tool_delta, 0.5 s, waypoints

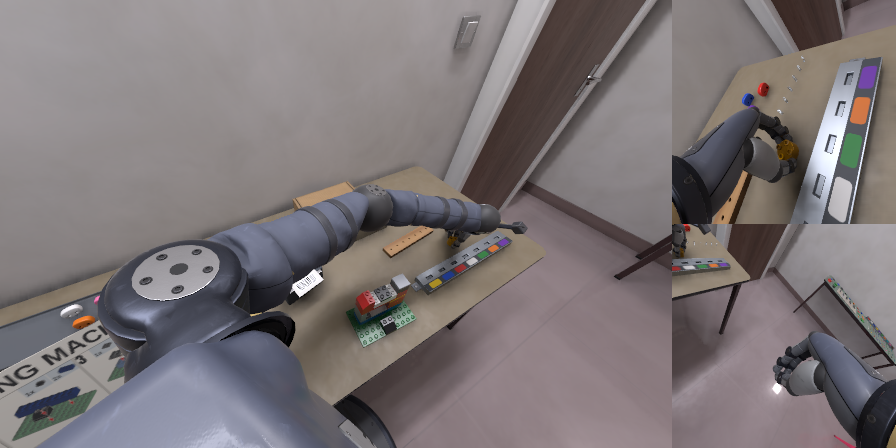R 501 334 -98, 0 100 0, 72 0 70, 0, tips 16 43 123, 24 52 125, 6 49 125, -10 42 60, -22 40 55. L 397 581 488, 0 100 -1, -23 -1 -97, 25, tips 15 -25 124, 24 -65 125, 6 -66 125, -10 -40 60, -21 -39 55. Base. Head 46 46. Camera 599, 0 72 70, 100 0 0

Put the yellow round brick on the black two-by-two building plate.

R500500500t500502500i499498499m500499500r500500499l501500501 L495504460500500511486t501488497i499507498m500504498r500500498l500499497 B501500500 E500500
